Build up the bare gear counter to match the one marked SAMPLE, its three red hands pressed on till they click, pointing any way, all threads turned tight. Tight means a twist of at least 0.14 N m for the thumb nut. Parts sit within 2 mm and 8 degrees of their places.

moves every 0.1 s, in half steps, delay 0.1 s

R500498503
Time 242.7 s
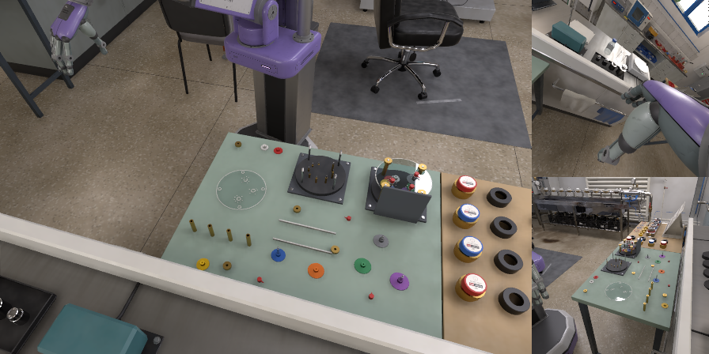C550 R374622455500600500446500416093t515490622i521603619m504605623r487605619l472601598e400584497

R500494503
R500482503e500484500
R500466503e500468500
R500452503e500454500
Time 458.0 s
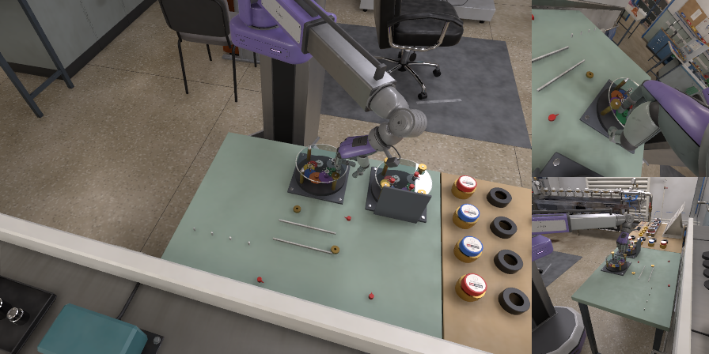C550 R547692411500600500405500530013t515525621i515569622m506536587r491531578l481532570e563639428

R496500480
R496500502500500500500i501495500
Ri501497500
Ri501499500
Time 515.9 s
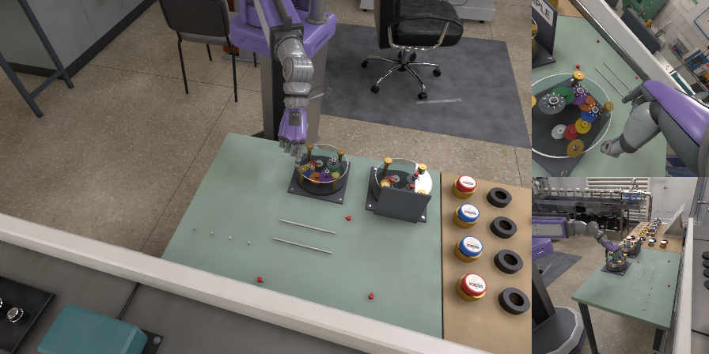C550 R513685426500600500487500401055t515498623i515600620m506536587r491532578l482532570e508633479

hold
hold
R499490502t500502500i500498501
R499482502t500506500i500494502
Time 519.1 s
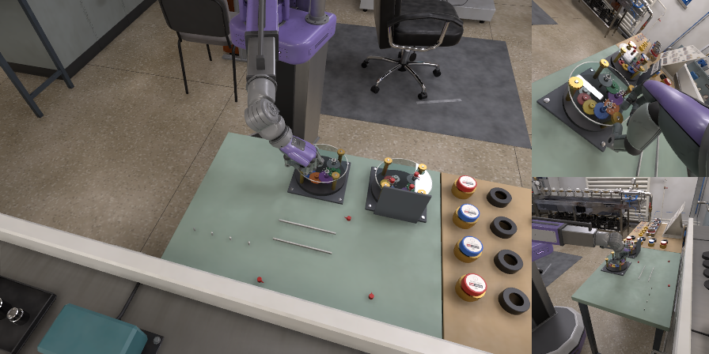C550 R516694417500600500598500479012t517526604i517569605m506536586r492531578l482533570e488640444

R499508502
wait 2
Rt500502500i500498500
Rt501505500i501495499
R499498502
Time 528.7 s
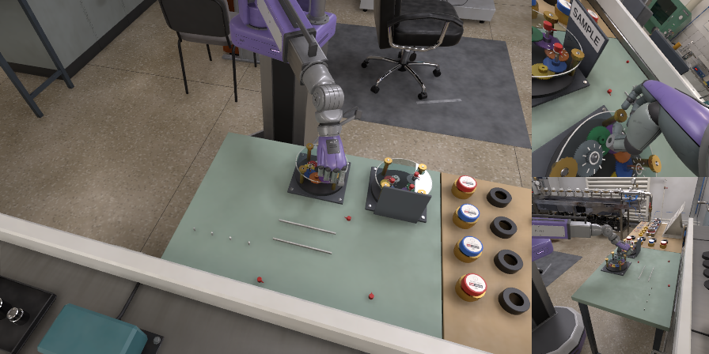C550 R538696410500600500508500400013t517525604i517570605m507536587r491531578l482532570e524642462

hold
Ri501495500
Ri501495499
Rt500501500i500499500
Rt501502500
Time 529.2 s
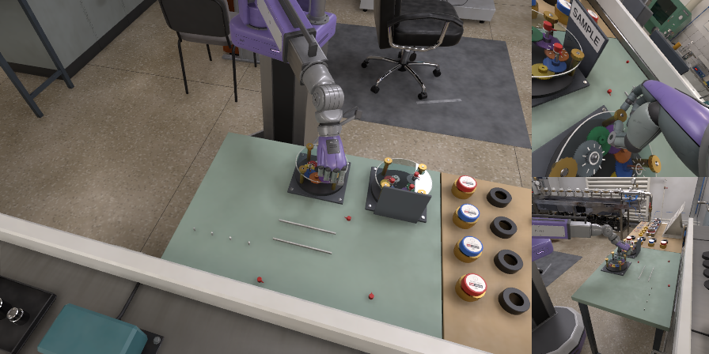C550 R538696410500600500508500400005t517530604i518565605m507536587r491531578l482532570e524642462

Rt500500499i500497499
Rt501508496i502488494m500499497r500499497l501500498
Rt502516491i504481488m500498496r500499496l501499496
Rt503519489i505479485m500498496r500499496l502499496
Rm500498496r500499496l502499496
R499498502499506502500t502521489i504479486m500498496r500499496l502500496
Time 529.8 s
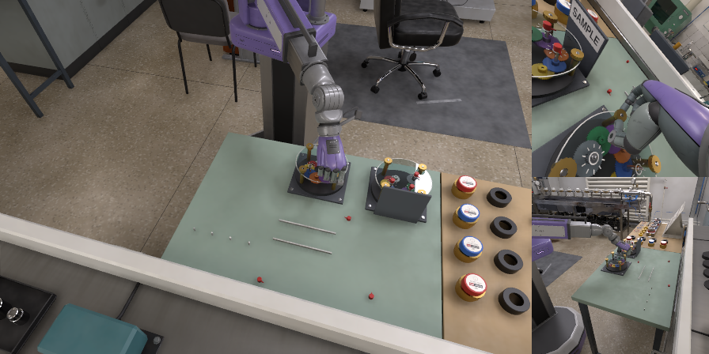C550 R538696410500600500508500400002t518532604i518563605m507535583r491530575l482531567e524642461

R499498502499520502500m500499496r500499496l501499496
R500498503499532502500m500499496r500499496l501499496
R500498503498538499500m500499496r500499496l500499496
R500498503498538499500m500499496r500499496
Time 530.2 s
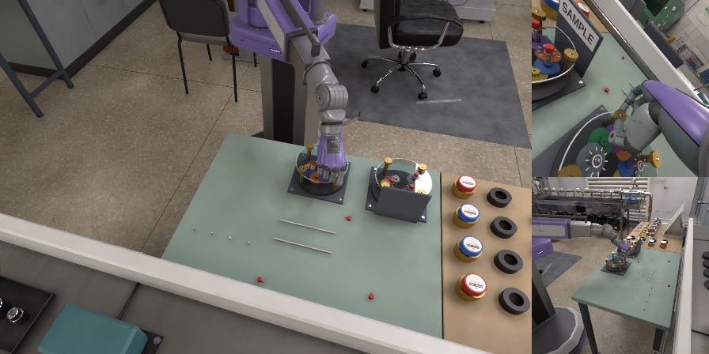C550 R538696410500600501496501400001t516532604i519562605m507533578r492529571l484530562e527642462

R497498503497538500500t505520488m500499496r500499496
R497500503499540502500m500499496r500500496l500501498
R497500503499540502500
R499498502500538500500m500500497r500500497
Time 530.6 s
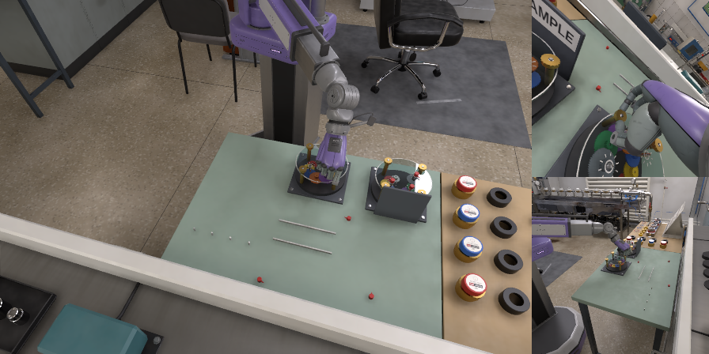C550 R538696411500600500470500405000t515532604i520563605m507532574r492528567l483530558e533642461

R497500503499528502500
R499500502499520502500t506521487m500501498r500500497
R497500503499514502500
R499498502500498500500
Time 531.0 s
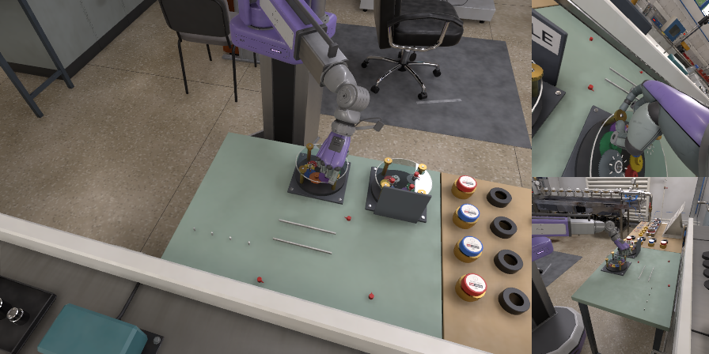C550 R538696411500600500452500413000t514532604i520563605m507532571r492528565l483531557e538642460

hold
hold
hold
Rt508521487r500501498
R499498502498502499500
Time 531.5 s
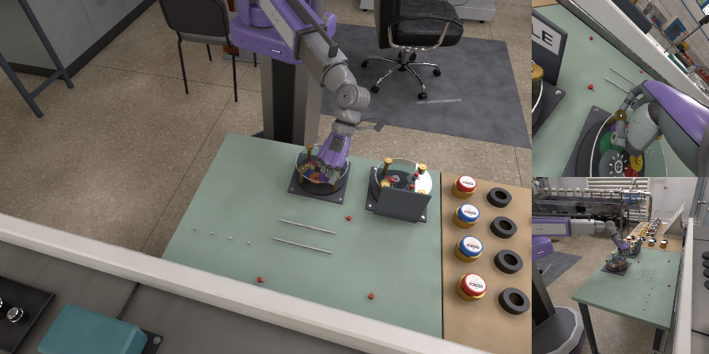C550 R538696411500600501453501412000t514532604i520563605m507532570r492528564l483531557e538642460

R497498503497514500500
R497500503497528500500
R499500502497538500500
R499500502499538502500
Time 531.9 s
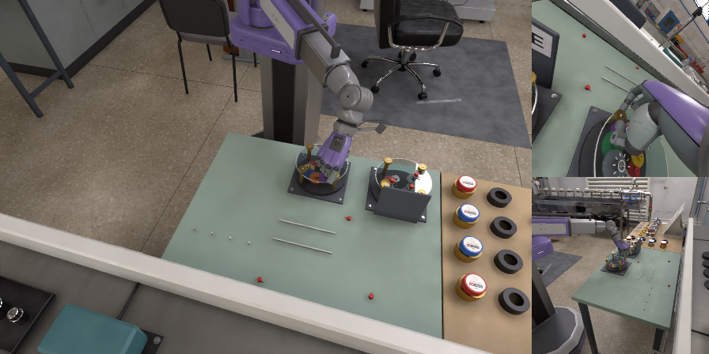C550 R538696411500600500443500418000t514532604i520563605m507532570r492529564l483531557e540642459

R499500502499526502500
hold
hold
hold
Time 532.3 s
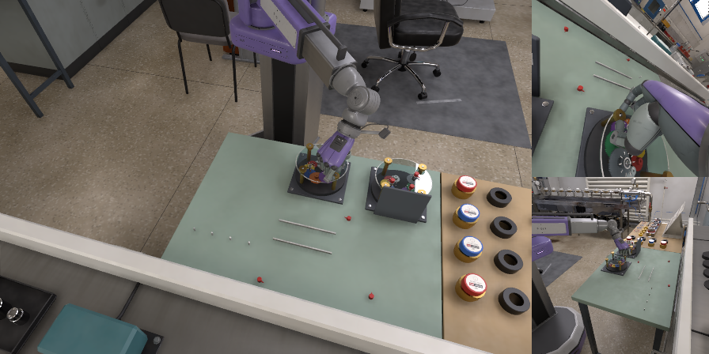C550 R538696411500600500432500427000t515532605i519562605m507532570r492529564l483531557e544642456

hold
R500498500500500500500t507521486i503480486
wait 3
Rt506520488i503482488
Rt503509495i501491495r500500499
R503500497t500499500i501500500r500500499l499500500
Ri501501500r499500500l499500500
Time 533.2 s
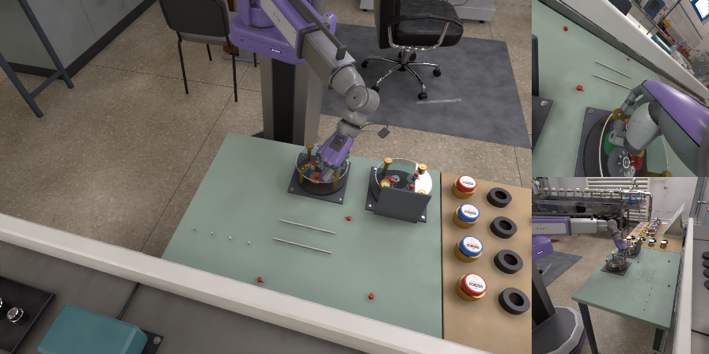C550 R538696411500600501431500427000t517532605i519562605m507532570r492529564l483531557e543642457

Rr499500500l501500500
Rt501499500i500501500r500500501l501500500
Rt501497500i500501500r501500500
Rt500493501i499506500m500500503r500500502l500500502
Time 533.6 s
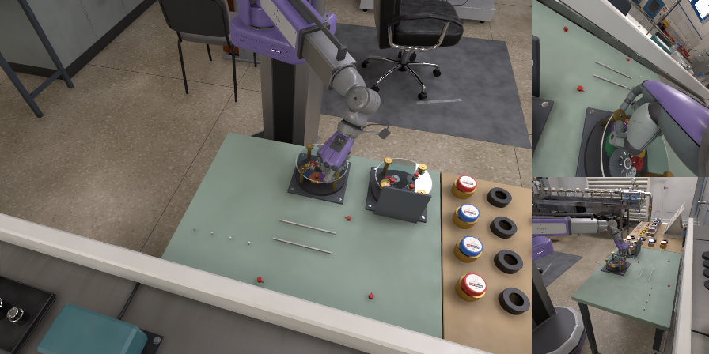C550 R538696411500600500431500427003t516531605i519565605m507532570r492529564l482531556e544643456

Rt500493499i498507500m500502509r500499505l500499505
Rt500497499i498505500r499501510l500501509
Rt501500499i499501500m500502509l500501506
Rm499502508l500500506
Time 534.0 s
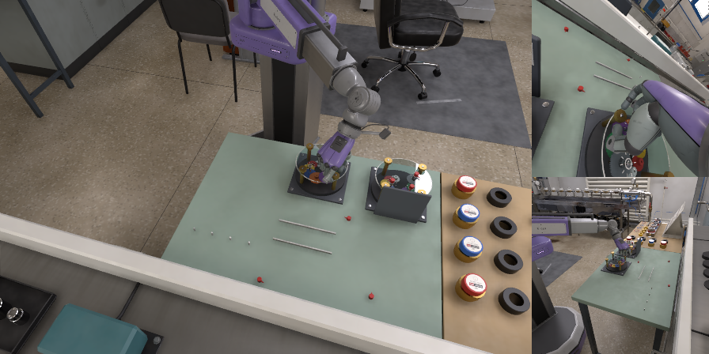C550 R538696411500600500431500427013t516524604i518571606m507533577r492528569l482530561e544643456

Ri500499500m499502507r500502504l500501506
R499496502t500501500r500502504l500501506
R499494502m500501503
R499484502
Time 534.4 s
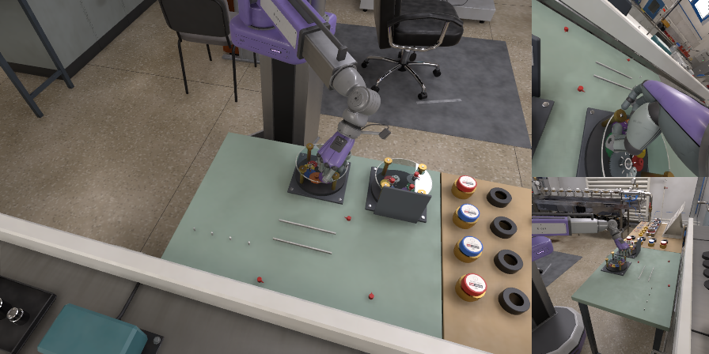C550 R538696411500600500431500427013t517525604i517571606m506536585r492531577l482531569e544642456

R499472502
R500466503500498500500
R500470503500494500500
R502482510498474499500
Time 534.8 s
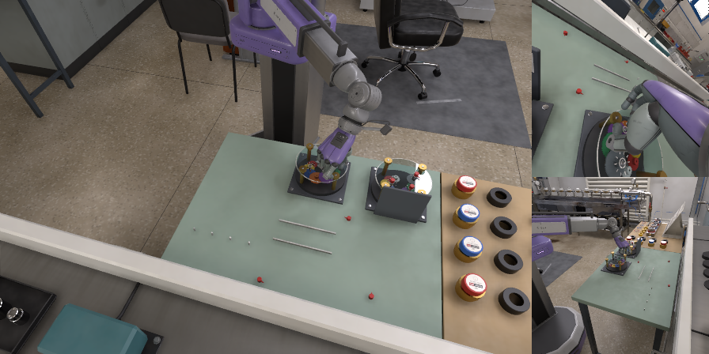C550 R538692411500600500432500427013t517525604i518570606m506536587r492532578l482532570e544639457

R505492518498452499500
R507498528500428500500
R508498534500412500500
R508498536500402500500
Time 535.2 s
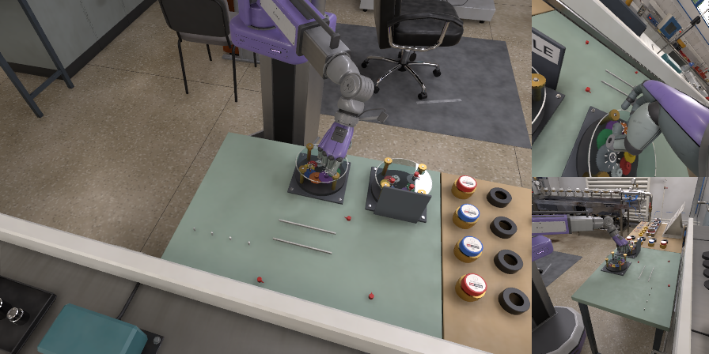C550 R540690414500600500456500410013t517525604i517570606m506536587r492532578l482532570e538637463

R508498536498400499500
R511498536500398497500
R511498536500398497500
R509498535500398497500
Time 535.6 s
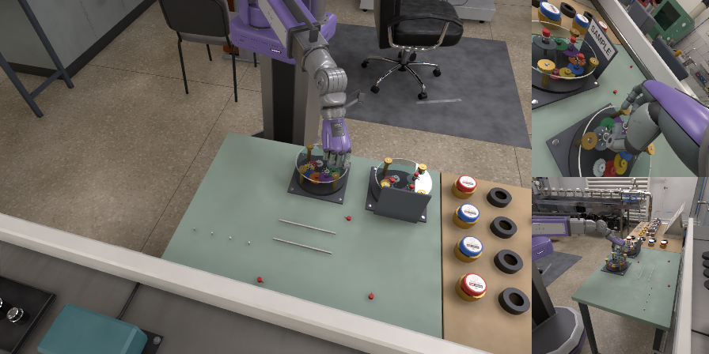C550 R542690421499600500522501402013t517525604i517570606m506536587r492532578l482532570e524637471

R509498535500398497500
R511498533501398498500
R511498533501400498500
R510506530503412497500
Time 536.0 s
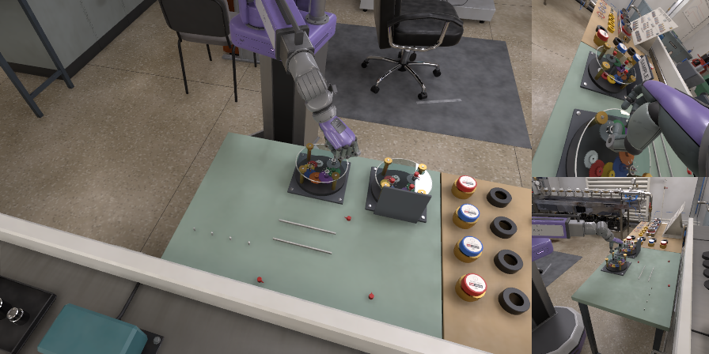C550 R544690428499600499579501439013t517525604i517570606m506536587r492532578l482532570e514637466

R507518525503430497500
R504528517501454498500
R501530508501476498500
R499522504
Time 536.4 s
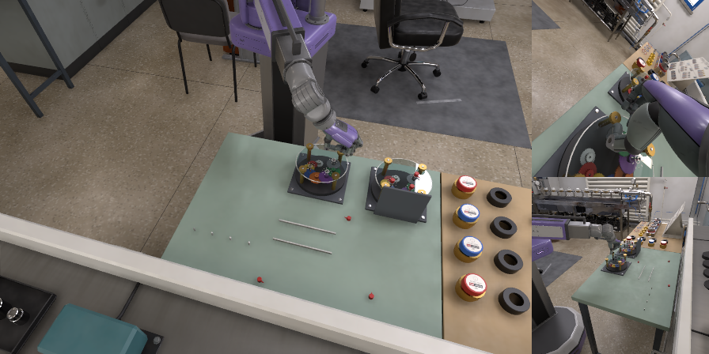C550 R546693432500600499599500484013t517525604i517570606m506536587r492532578l482532570e513640458

hold
R499502502
hold
R499498502
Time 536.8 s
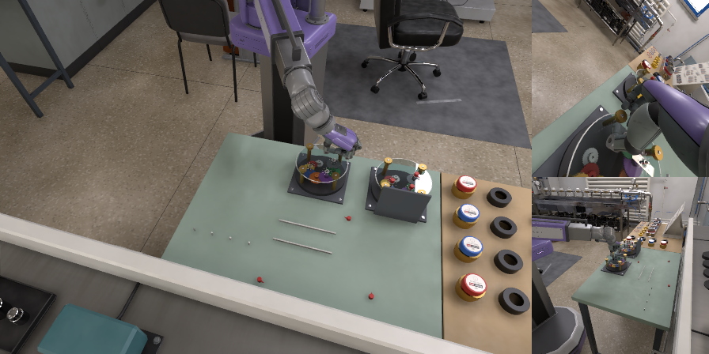C550 R546696433500600500599500487013t517525604i517570606m506536587r492532578l482532570e513642457

Rt500502500i500497500
Rt500505500i500495499
Ri500495499
Ri501495499
Ri501495500
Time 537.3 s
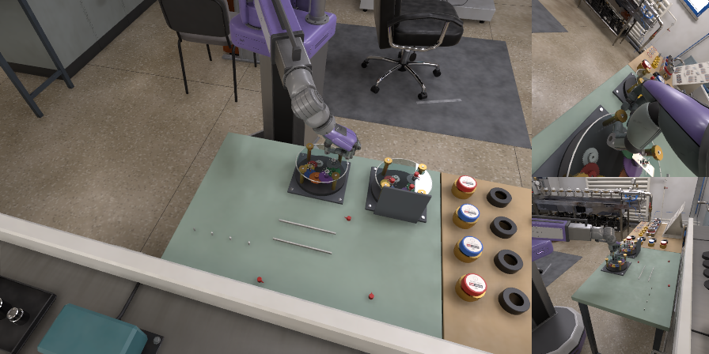C550 R546696433500600500599500487007t517529604i518566605m506536587r492532578l482532570e513642457

Rt500501500i500498500
Rt501502500i500501500
Rt501504498i501494497m500500499r500499498
Rt502511494i503485492m500499496r500499496l501500497
Rt502518489i504479486m500498496l501499496
Rt502519489i504480486m500498496r500499496l502499496
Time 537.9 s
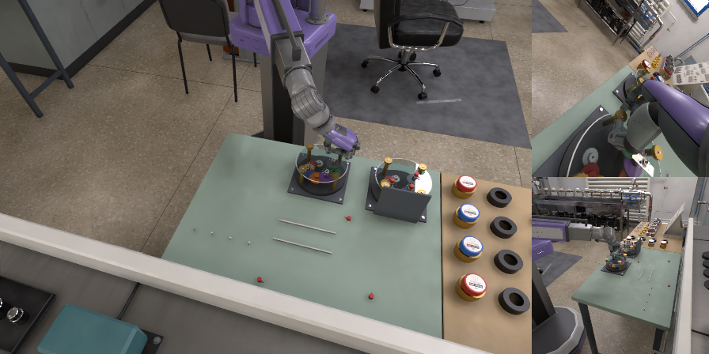C550 R546696433500600500599500487003t518532604i519563605m506536586r492531577l482532569e513642457

Rt502521488i504479485m500498496r500499496l502499496
R499498502500504500500m501498496r500499496l502500496
R499498502500518500500m501499496r500499496l501499496
R499498502500532500500m500499496r500499496l501499496
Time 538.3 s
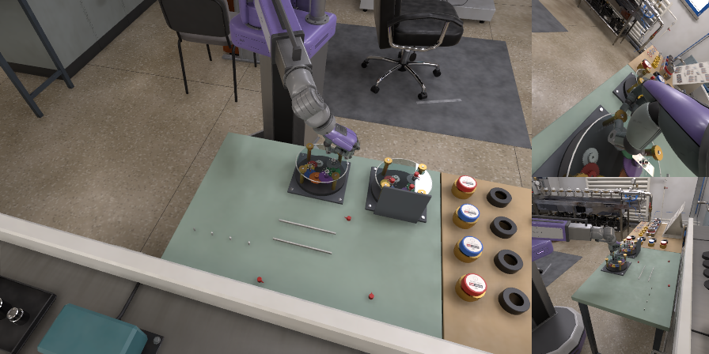C550 R546696433500600500599500487001t518532604i518562604m506533580r492530573l484531564e513642457

R497498503498540499500m500499496r500499496
R497498503498540499500m500499496r500499496l500500498
R497498503498540499500m500499496r500499496
R497498503500540497500
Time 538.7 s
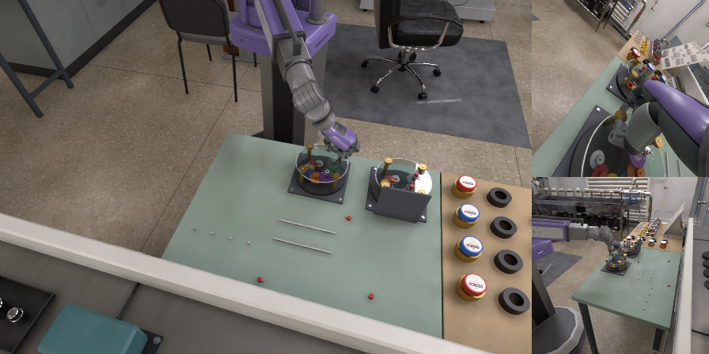C550 R546696433499600500593501463000t517532604i518562604m507532576r492529569l484530559e513642464

R497498503498540499500i505479486m500500497r500500496l500501499
R497498503498538499500
R497498503498538499500
R497498500498540499500m500501498r500500497l500501499
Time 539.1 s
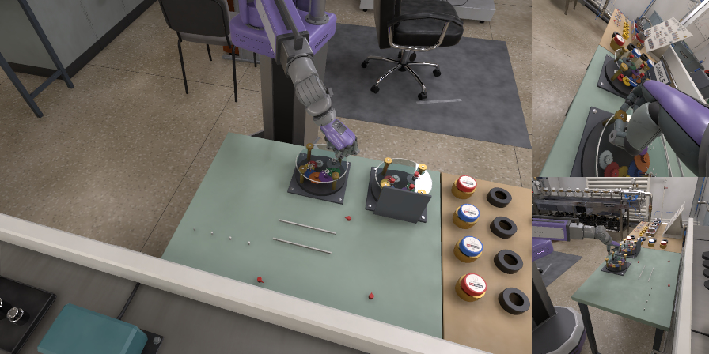C550 R546696433500600500580501440000t517532604i518562605m507532572r492528566l483530557e515642471

R496498502498540499500
R497498503498540499500
R497498503498540499500
R497498503500540500500
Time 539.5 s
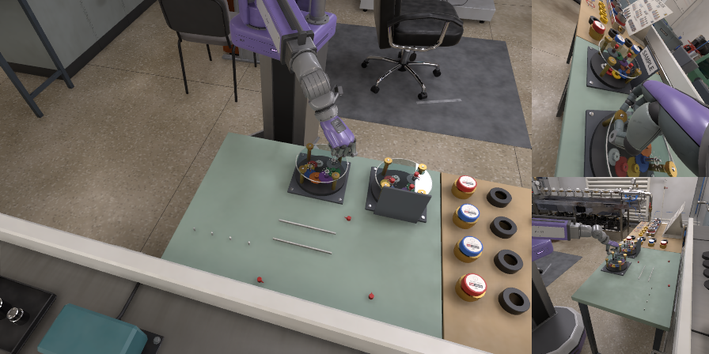C550 R546696433500600500561500420000t517532604i518563605m507532570r492528564l483531556e518642477

R497498503499540502500
R496498502497540500500
R496498502498540499500
R496498502498540499500
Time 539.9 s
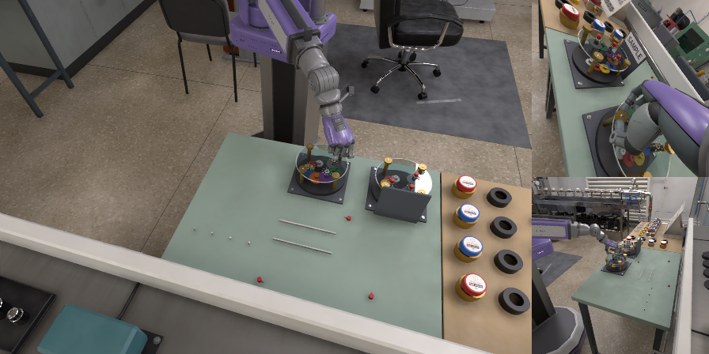C550 R546696433500600500537500407000t516532605i518563605m507533570r492528564l483531556e523642481

R497498503500540500500
R496500502499538502500
R496498502499528502500
R496498502497520500500
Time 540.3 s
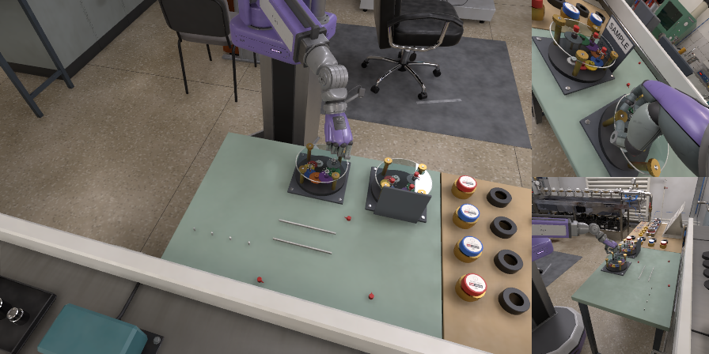C550 R546696433500600500511500401000t515532605i518563605m507533570r492528564l483531556e529642483

R496498502500516500500
R497498500500496500500
Rt507521486
hold
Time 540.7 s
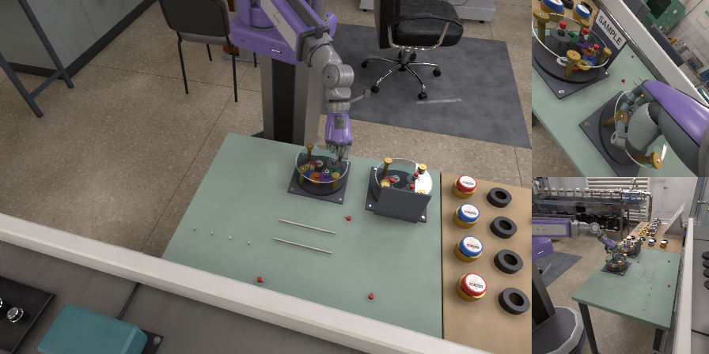C550 R546696433500600500503500400000t514532605i518562605m507533570r492528564l483531556e531641484

hold
hold
R496498502498516499500
R495500503498530499500
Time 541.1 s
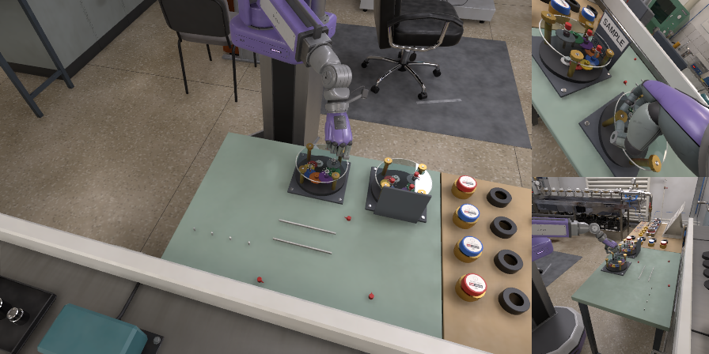C550 R546696433500600500505500400000t515532605i518562605m507533570r492528564l483531556e530642483

R495500503500538500500
R495500503500536500500
R495498503500526500500
hold
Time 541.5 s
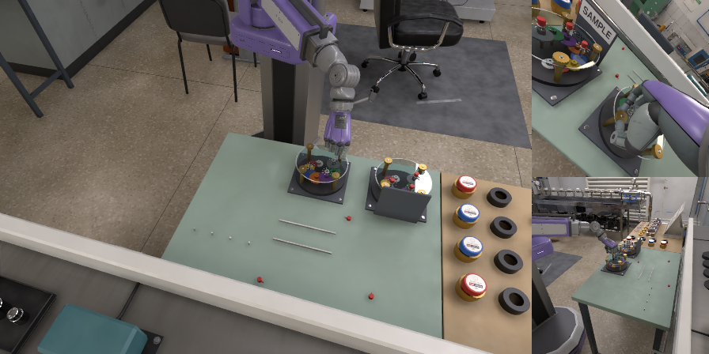C550 R546696433500600500482500402000t515532605i518563605m507533570r492528564l483531556e535642484

hold
hold
R499498502500500500500
hold
Rt508521485i505480486
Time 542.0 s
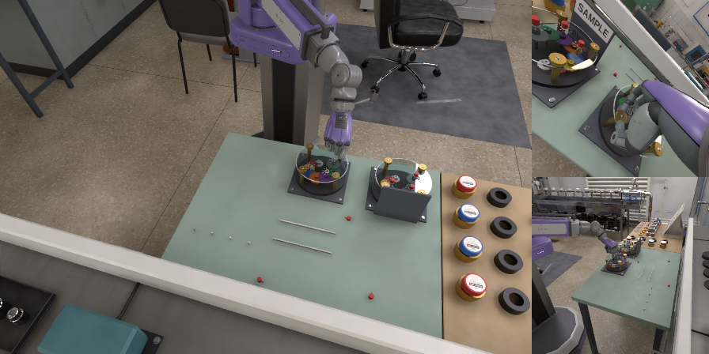C550 R546696433500600501480501402000t514532605i518562605m507533570r492528564l483531556e536641483

hold
R499498502500500500500
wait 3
Rt506516490i503485491
R496498502t502505498i501495498
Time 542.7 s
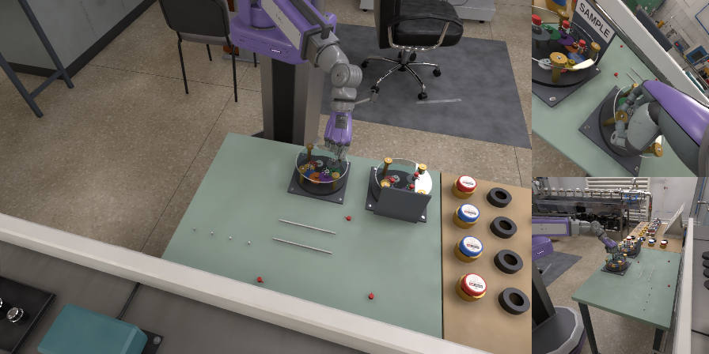C550 R546696433500600501481501402000t514532605i518563605m507533570r492528564l483531556e536641483

R495498503497504500500t500499500i499500500r500499500
Ri498501500r500500501
R497500503498502499500t499498500r500501500
Rt500498500i500500499r500501500
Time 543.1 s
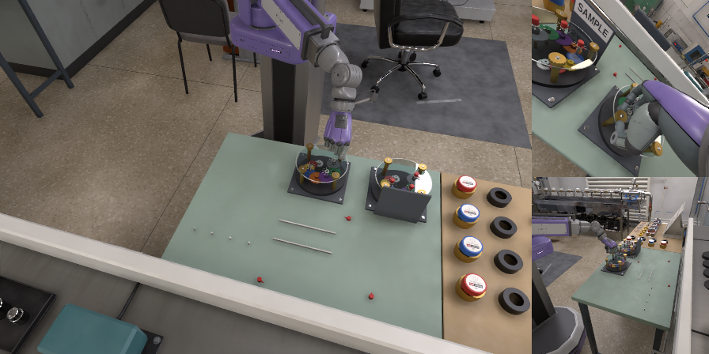C550 R546696433499600500480500402002t514531605i518565606m507533570r492528564l483531556e536642484

Rt500496501i499502500m500500501
Rt501495500i499506500m500501507r500500504l500500502
Rt502496500i499506500m500502509r499499506l500500505
Rt503498499i500503500m500502509r499501509l500500507
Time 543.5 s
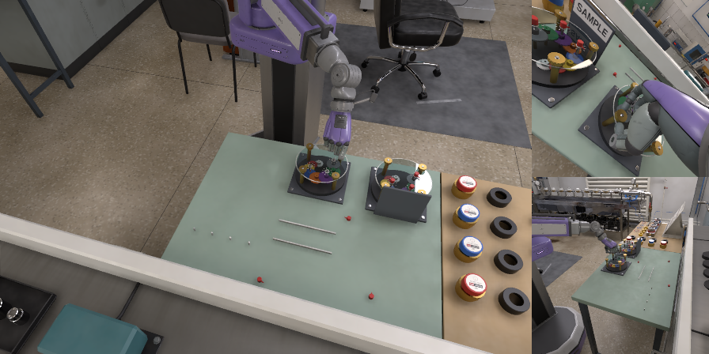C550 R546696434500600500480500402008t514527605i517568606m507533572r493529565l483531557e536642484

R497498500m499503508r499502508l500500510
Ri500499499m499502507r499503507l500501509
R499496502m499501506
R499496502m500501502r500501502
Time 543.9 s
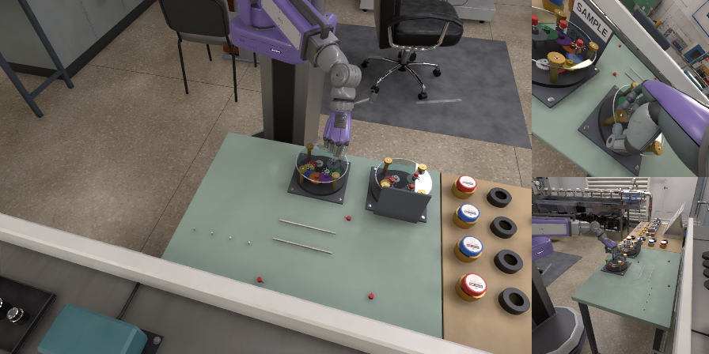C550 R545696434500600500480500402013t517525604i517571606m506536583r491530576l483531567e536642484

R499492502i500499500m500501502l500501502
R497480500
R499468502
R499466502m500500501
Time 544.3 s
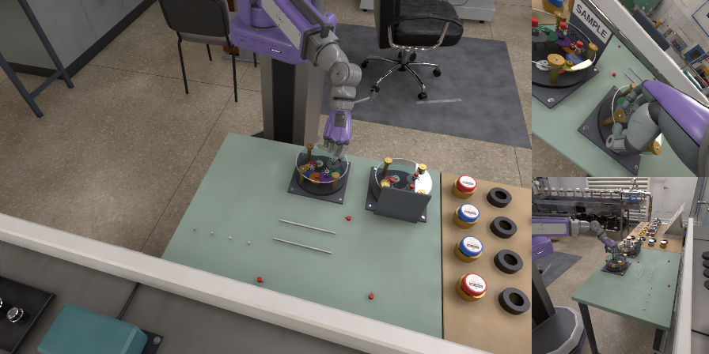C550 R545695434500600500480500402013t517525604i517570605m506536586r491532578l482532569e536640484

R499476502500496500500l500500501
R493488502500484500500
R489494504500464500500
R481498507500438500500
